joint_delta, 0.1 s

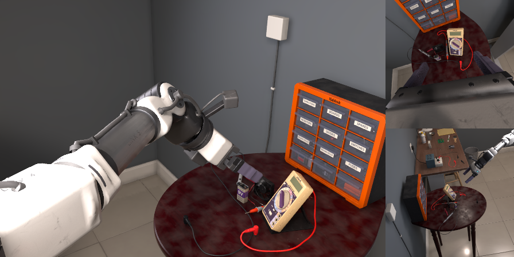R joints 19 93 -91 106 55 -54 -120, 761 395 949, 52 54 -66, 67 -74 -8, 110. Torso joints 610. Camera 813 -228 1320, -20 87 -44, 97 22 1

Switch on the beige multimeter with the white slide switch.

R502483495499516464450500 T509
